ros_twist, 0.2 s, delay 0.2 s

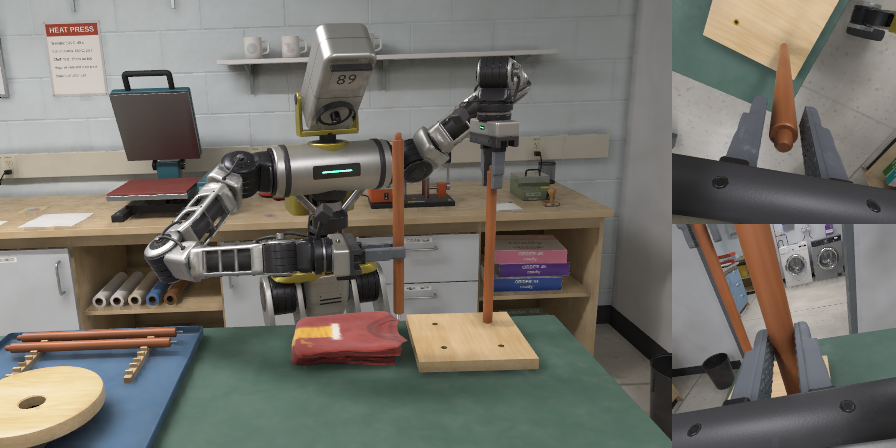R 507 -9 230, 18 98 0, 98 -18 0, 19. L 437 222 325, 0 0 -100, -100 5 0, 29. Base. Camera 1479 -404 553, -93 27 -25, 29 96 -3

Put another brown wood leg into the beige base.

right_twist: {linear: {x: 0.000, y: 0.000, z: 0.000}, angular: {x: 0.00, y: 0.00, z: 0.00}}
right_gripper: {position: 0.000}
left_twist: {linear: {x: 0.000, y: 0.000, z: 0.000}, angular: {x: 0.00, y: 0.00, z: 0.71}}
left_gripper: {position: 0.003}
cmd_vel: {linear: {x: 0.000, y: 0.000}, angular: {z: 0.00}}
